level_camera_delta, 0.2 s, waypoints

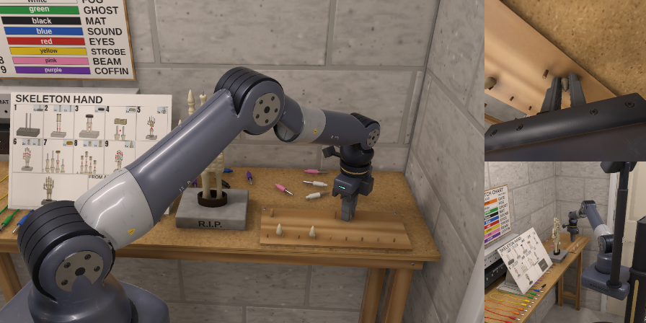R 253 653 873, 0 100 0, 62 0 79, 15. Base. Camera 674, 0 50 87, 100 1 0

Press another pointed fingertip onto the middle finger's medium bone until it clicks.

R500500500500500500485 B500500500
